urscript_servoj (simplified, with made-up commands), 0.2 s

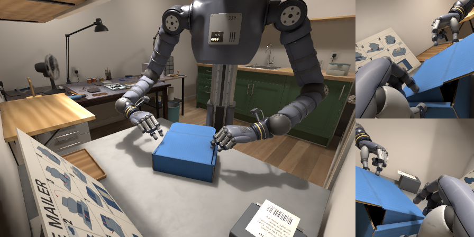R joints -19 32 1 97 112 -60 -80, 365 -198 106, 12 65 -75, 53 60 60, 39, tips 14 7 125, 15 80 126, 6 43 74, -10 40 65, -22 39 59. L joints -8 31 -30 104 93 -35 -65, 361 34 93, 8 -59 -81, -48 69 -55, 11, tips 16 -28 123, 16 -64 125, 6 -43 67, -10 -40 61, -21 -40 55. Torso joints 842. Base. Camera 932 78 440, -87 -30 -39, -32 95 0
right: servoj([-0.3255, 0.5510, 0.0168, 1.6910, 1.9500, -1.0505, -1.4017])
right: rq_move(150)
right: set_thumb([0.014, 0.007, 0.125])
right: set_index([0.015, 0.080, 0.126])
right: set_middle([0.006, 0.043, 0.074])
right: set_ring([-0.010, 0.040, 0.065])
right: set_little([-0.022, 0.039, 0.059])
left: servoj([-0.1318, 0.5466, -0.5269, 1.8218, 1.6236, -0.6079, -1.1374])
left: rq_move(227)
left: set_thumb([0.016, -0.028, 0.123])
left: set_index([0.016, -0.064, 0.125])
left: set_middle([0.006, -0.043, 0.067])
left: set_ring([-0.010, -0.040, 0.061])
left: set_little([-0.021, -0.040, 0.055])
set_torso([0.842])
set_base([0.000, 0.000, 0.0000])

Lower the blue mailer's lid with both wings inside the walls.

right: servoj([-0.4131, 0.6223, 0.0126, 1.8928, 1.7698, -0.8611, -1.1959])
right: rq_move(164)
right: set_thumb([0.014, 0.013, 0.125])
right: set_index([0.014, 0.080, 0.126])
right: set_ring([-0.010, 0.040, 0.066])
left: servoj([-0.0583, 0.5967, -0.6056, 1.8843, 1.3687, -0.6123, -0.8781])
left: rq_move(205)
left: set_thumb([0.015, -0.020, 0.124])
left: set_index([0.015, -0.075, 0.126])
left: set_middle([0.006, -0.041, 0.071])
left: set_ring([-0.010, -0.040, 0.063])
left: set_little([-0.020, -0.038, 0.058])
set_base([0.000, 0.000, -0.0002])
